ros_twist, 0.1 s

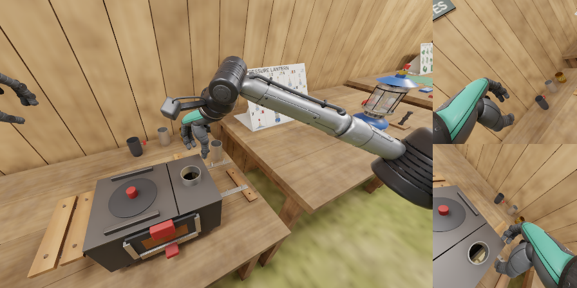R 540 27 262, -4 -4 -100, 80 60 -5, 46, tips 15 16 124, 24 77 126, 6 78 125, -10 41 66, -21 40 59. L 558 420 376, 47 0 -88, -88 0 -47, 34, tips 15 -22 124, 24 -72 126, 6 -71 125, -10 -40 66, -21 -39 60. Base. Head -3 23. Camera 206 -5 537, 79 -5 -61, -5 -100 1

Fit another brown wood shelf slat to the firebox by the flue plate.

right_twist: {linear: {x: 0.000, y: 0.000, z: 0.000}, angular: {x: 0.00, y: 0.00, z: 0.00}}
right_gripper: {position: 0.046}
right_thumb: {thumb_x: 0.000, thumb_y: 0.000, thumb_z: 0.000}
right_index: {index_x: 0.000, index_y: 0.000, index_z: 0.000}
right_middle: {middle_x: 0.000, middle_y: 0.000, middle_z: 0.000}
right_ring: {ring_x: 0.000, ring_y: 0.000, ring_z: 0.000}
right_little: {little_x: 0.000, little_y: 0.000, little_z: 0.000}
left_twist: {linear: {x: 0.000, y: 0.000, z: 0.000}, angular: {x: 0.00, y: 0.00, z: 0.00}}
left_gripper: {position: 0.035}
left_thumb: {thumb_x: 0.000, thumb_y: 0.000, thumb_z: 0.000}
left_index: {index_x: 0.000, index_y: 0.000, index_z: 0.000}
left_middle: {middle_x: 0.000, middle_y: 0.000, middle_z: 0.000}
left_ring: {ring_x: 0.000, ring_y: 0.000, ring_z: 0.000}
left_little: {little_x: 0.000, little_y: 0.000, little_z: 0.000}
cmd_vel: {linear: {x: -0.001, y: 0.069}, angular: {z: -0.53}}
head: {pan: 0.00, tilt: 0.00}
